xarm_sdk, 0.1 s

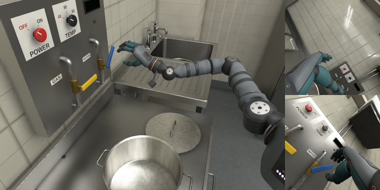R 333 -701 400, 54 -79 -30, 30 -15 94, 47, tips 15 16 124, 21 78 125, 4 78 125, -12 79 122, -27 81 109. L 303 55 586, 13 -98 17, -99 -14 -3, 96, tips 15 12 123, 21 -106 124, 4 -106 125, -13 -107 122, -28 -104 102. Camera 603 98 794, -34 -74 -59, -91 42 0
right.set_servo_cartesian([333.2, -701.2, 399.7, 107.6, 8.9, 37.0])
right.set_gripper_position(420)
right.move_thumb(15.2, 15.6, 124.0)
right.move_index(21.0, 77.9, 125.1)
right.move_middle(4.1, 78.0, 124.8)
right.move_ring(-12.4, 79.0, 121.7)
right.move_little(-27.2, 80.7, 109.4)
left.set_servo_cartesian([303.5, 55.3, 585.8, -9.4, -80.1, 107.2])
left.set_gripper_position(850)
left.move_thumb(15.0, 12.0, 123.1)
left.move_index(21.1, -105.6, 124.2)
left.move_middle(4.0, -106.2, 125.3)
left.move_ring(-12.6, -106.9, 121.5)
left.move_little(-28.2, -104.4, 102.2)

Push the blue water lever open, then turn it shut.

right.set_servo_cartesian([330.3, -708.3, 396.6, 104.9, 18.0, 36.9])
right.set_gripper_position(423)
right.move_thumb(14.6, 15.1, 123.7)
right.move_index(21.0, 78.1, 125.1)
right.move_middle(4.1, 78.2, 124.9)
right.move_ring(-12.5, 79.5, 121.7)
right.move_little(-27.1, 80.6, 109.5)
left.set_servo_cartesian([303.7, 55.3, 585.7, -9.5, -80.0, 107.3])
